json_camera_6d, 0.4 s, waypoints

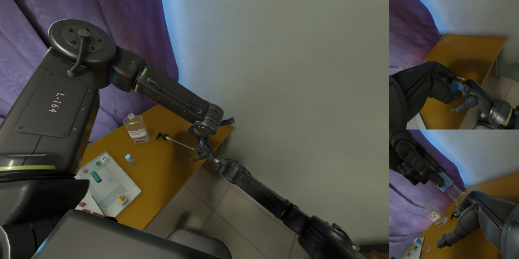R -13 91 621, -100 0 9, 5 -79 62, 29, tips 13 -12 102, 14 28 52, 4 31 57, -8 27 50, -20 33 46. L 34 45 566, 14 74 65, 42 55 -72, 17, tips 13 -25 104, 20 -55 105, 5 -54 105, -9 -35 48, -18 -34 43. Base. Head 14 49. Camera 1397, 0 -66 -75
{"right": {"position": [-0.013, 0.091, 0.621], "rotation": [-0.072, -0.618, -0.783, 0.050, -0.786, 0.616], "gripper": 0.029, "thumb": [0.013, -0.012, 0.102], "index": [0.014, 0.028, 0.052], "middle": [0.004, 0.031, 0.057], "ring": [-0.008, 0.027, 0.050], "little": [-0.020, 0.033, 0.046]}, "left": {"position": [0.034, 0.045, 0.566], "rotation": [0.899, -0.372, 0.232, 0.415, 0.554, -0.721], "gripper": 0.017, "thumb": [0.013, -0.025, 0.104], "index": [0.020, -0.055, 0.105], "middle": [0.005, -0.054, 0.105], "ring": [-0.009, -0.035, 0.048], "little": [-0.018, -0.034, 0.043]}, "base": [0.000, 0.000, 0.000], "head": [0.251, 0.849]}

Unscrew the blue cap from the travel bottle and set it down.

{"right": {"position": [-0.013, 0.091, 0.621], "rotation": [-0.073, -0.619, -0.782, 0.050, -0.786, 0.617], "gripper": 0.033, "thumb": [0.013, -0.012, 0.102], "index": [0.014, 0.033, 0.047], "middle": [0.004, 0.035, 0.050], "ring": [-0.008, 0.030, 0.046], "little": [-0.017, 0.035, 0.046]}, "left": {"position": [0.017, 0.052, 0.557], "rotation": [0.940, -0.295, 0.172, 0.321, 0.591, -0.740], "gripper": 0.002, "thumb": [0.015, -0.039, 0.100], "index": [0.019, -0.049, 0.103], "middle": [0.005, -0.047, 0.102], "ring": [-0.009, -0.035, 0.047], "little": [-0.018, -0.034, 0.043]}, "base": [0.000, 0.000, 0.000], "head": [0.248, 0.848]}
